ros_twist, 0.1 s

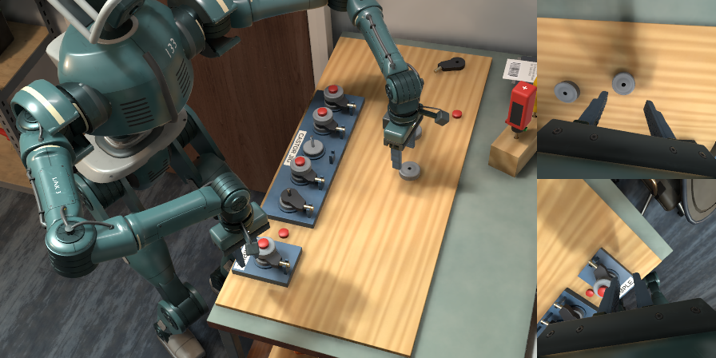R 424 -81 121, 1 0 -100, -18 -98 0, 24. L 484 369 87, 1 1 -100, 22 -97 -1, 63. Base. Camera 1190 -576 1390, -52 40 -75, 71 69 -12

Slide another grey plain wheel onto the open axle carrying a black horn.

right_twist: {linear: {x: 0.000, y: 0.000, z: 0.000}, angular: {x: 0.00, y: 0.00, z: 0.00}}
right_gripper: {position: 0.024}
left_twist: {linear: {x: 0.012, y: 0.025, z: -0.070}, angular: {x: 0.01, y: 0.05, z: 0.04}}
left_gripper: {position: 0.063}
cmd_vel: {linear: {x: 0.000, y: 0.000}, angular: {z: 0.00}}
